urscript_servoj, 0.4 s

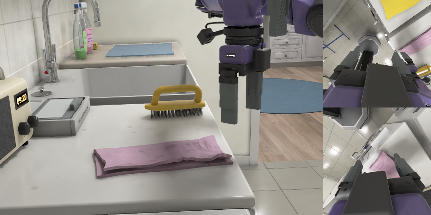R joints 145 80 42 136 -45 -109 -13, 358 -285 106, 0 0 -100, 99 17 0, 94. L joints 127 -6 75 59 92 116 -157, 480 -96 271, 0 0 -100, 0 -100 0, 94. Torso joints 704. Camera 950 117 315, -66 -69 -27, -71 70 -4
servoj([2.5367, 1.4047, 0.7365, 2.3679, -0.7782, -1.8953, -0.2311]) # right
rq_move(0) # right
servoj([2.2173, -0.1127, 1.3043, 1.0220, 1.6133, 2.0229, -2.7421]) # left
rq_move(0) # left
set_torso([0.704])

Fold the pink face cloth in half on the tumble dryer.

servoj([2.6789, 1.5175, 0.7579, 2.4824, -0.5726, -2.1222, -0.0491]) # right
